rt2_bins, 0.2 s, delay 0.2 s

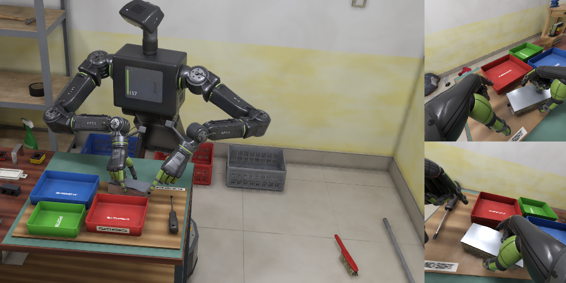R 484 81 55, 6 39 -92, 100 -8 3, 48, tips 15 4 124, 15 90 126, 6 43 74, -10 40 66, -22 39 59. L 491 196 102, -3 -47 -88, -100 7 0, 71, tips 15 12 123, 15 -105 124, 6 -44 74, -10 -40 66, -22 -39 60. Base. Camera 1926 640 1165, -85 -15 -51, -22 97 7

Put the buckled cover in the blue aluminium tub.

0 128 128 128 128 128 128 159 128 131 128 128 123 128 128 128 128 128 128 128 128 128 128 128 128 128 128 128 128 127 128 125 128 128 128 128 128 129 127 128 128 128 129 128 127 128 128 128
